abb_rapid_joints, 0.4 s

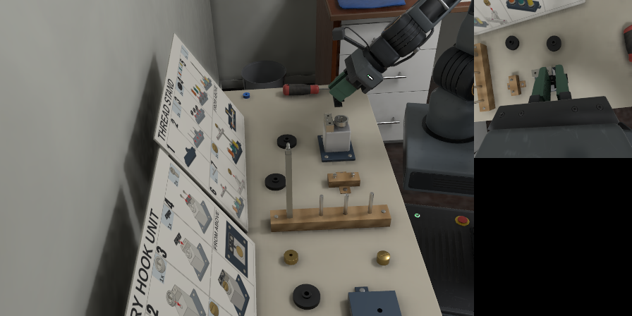R joints -46 -20 137 132 -32 69, 360 203 148, 69 15 -70, 21 -98 -1, 13. Torso joints 380. Base. Camera 289 1244 807, 24 -74 -63, -97 -24 -8
MoveAbsJ [-45.8,-20.0,137.1,132.3,-32.0,68.5], vmax, fine, tool0;
g_MoveTo 12.9;
Set_torso [380.4];
Set_base [0.0,0.0,0.0];

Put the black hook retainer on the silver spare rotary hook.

MoveAbsJ [-55.8,-22.1,140.9,128.1,-36.5,78.6], vmax, fine, tool0;
g_MoveTo 0.3;
